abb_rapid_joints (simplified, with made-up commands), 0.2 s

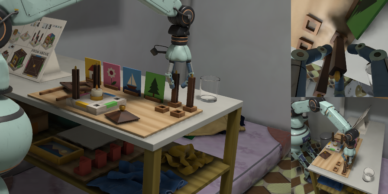R joints 17 55 55 2 62 -17, 618 -196 876, -1 -1 -100, 100 -1 -1, 34, tips 0 -25 147, 22 13 146, -21 12 147. Torso joints 274. Base. Camera -636 -1018 1298, 76 58 -30, 62 -78 4
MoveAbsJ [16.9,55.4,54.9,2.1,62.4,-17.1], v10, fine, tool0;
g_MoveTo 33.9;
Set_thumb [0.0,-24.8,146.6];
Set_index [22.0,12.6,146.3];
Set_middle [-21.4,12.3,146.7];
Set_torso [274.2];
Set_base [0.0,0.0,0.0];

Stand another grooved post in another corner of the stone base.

MoveAbsJ [16.8,56.6,55.3,2.2,60.6,-17.1], v100, fine, tool0;
g_MoveTo 25.1;
Set_thumb [0.0,-20.5,146.5];
Set_index [18.4,10.8,146.3];
Set_middle [-16.9,9.6,146.7];
